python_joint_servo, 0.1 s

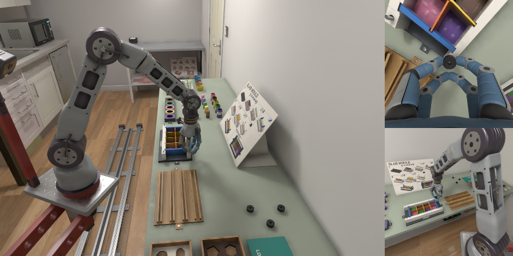R joints 53 23 111 0 46 -29, 613 -399 63, 0 1 -100, 91 -42 -1, 19, tips 19 -16 146, 18 19 146, -18 5 146, -18 -4 146. Torso joints 296. Base. Camera -228 -739 708, 80 32 -50, 36 -93 -1
arm.servo_j([0.929, 0.408, 1.941, 0.008, 0.802, -0.505])
arm.gripper.move(0.019)
arm.move_thumb(0.019, -0.016, 0.146)
arm.move_index(0.018, 0.019, 0.146)
arm.move_middle(-0.018, 0.005, 0.146)
arm.move_ring(-0.018, -0.004, 0.146)
torso.move(0.296)
base.move(0.000, 0.000, 0.000)

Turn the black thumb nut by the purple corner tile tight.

arm.servo_j([0.935, 0.402, 1.948, 0.010, 0.800, -0.332])
arm.gripper.move(0.004)
arm.move_thumb(0.019, 0.013, 0.129)
arm.move_index(0.018, -0.022, 0.121)
arm.move_middle(-0.018, -0.034, 0.115)
arm.move_ring(-0.018, 0.035, 0.115)
